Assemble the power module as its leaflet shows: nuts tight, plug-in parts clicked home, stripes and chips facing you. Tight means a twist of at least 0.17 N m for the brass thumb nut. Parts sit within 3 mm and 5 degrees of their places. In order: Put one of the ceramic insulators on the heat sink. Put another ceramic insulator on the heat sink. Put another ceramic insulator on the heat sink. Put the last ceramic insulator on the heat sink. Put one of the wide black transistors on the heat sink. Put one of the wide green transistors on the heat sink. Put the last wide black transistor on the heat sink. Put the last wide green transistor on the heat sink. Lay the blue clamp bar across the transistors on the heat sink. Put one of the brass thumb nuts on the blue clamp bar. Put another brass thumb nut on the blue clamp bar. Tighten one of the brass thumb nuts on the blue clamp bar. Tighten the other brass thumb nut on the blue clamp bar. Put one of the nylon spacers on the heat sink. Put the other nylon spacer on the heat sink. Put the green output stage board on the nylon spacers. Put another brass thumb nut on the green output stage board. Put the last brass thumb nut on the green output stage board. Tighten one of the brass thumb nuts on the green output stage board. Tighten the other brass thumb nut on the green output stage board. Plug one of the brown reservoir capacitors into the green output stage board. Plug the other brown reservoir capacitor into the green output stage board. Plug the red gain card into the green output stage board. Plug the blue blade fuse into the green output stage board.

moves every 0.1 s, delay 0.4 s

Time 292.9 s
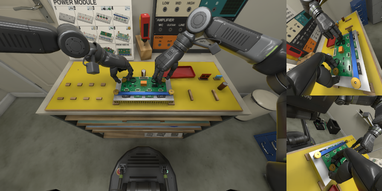C558 R525583327500600500414500448029t515525624i524569626m506569625r490541566l479539559e602543293 L479583327501600500414501448028t514474624i524431625m506432625r490460566l478461560e397506274 E500545

R499499500500476499500 L501499499500475500500e506500504
R500500500500475499500 L501499500500474500500e499508509
R500498499500474500500 L501498500501474500500e497512513
R499499499500465500500e472487508 L501499499501465500500e501518521
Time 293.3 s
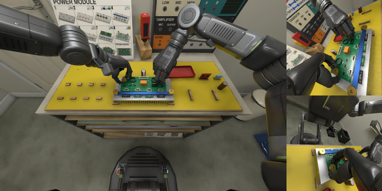C558 R525583326500600500435500424029t515525624i524569626m506569625r490541566l479539559e594542297 L478583326500600500435500424028t514474624i524432625m506432625r490460566l478461560e409491270 E500545

R499499499501454500500e464470507 L501499499500453500500e511522530
R499499499501447500500e461457503 L500499500500446500500
R500498499500444499500e463460499 L501499499500444500500
R501498499500460499500e475476498 L502499498500459500500e539497514
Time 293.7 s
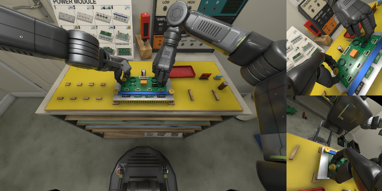C558 R525583326500600500467500406029t515525624i524569626m506569625r490541566l479539559e586542300 L479583326500600500466500406028t514474624i524431625m506432625r490460566l478461560e410493272 E500545

R501498499500481500500 L502499498500480500500
L500500499
hold
hold
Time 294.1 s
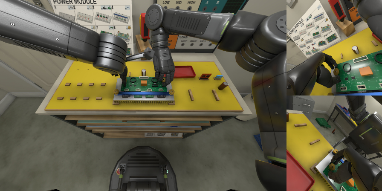C558 R525583327500600501538500407029t515525624i524569626m506569625r490541566l479539559e571527302 L479583327500600501537501407028t514474624i524431625m506432625r490460566l478461560e422496282 E500545

R500499499500500500500
Rt500503500i500495499m500497500 Lt501496500i500504500m500504500
R500499499500501500500t500504500i500494499m500496500 L500499499500502500500t501495500i500505500m500505500
R500499499500502500500t500504500i500494500m500496500 Lm500505500
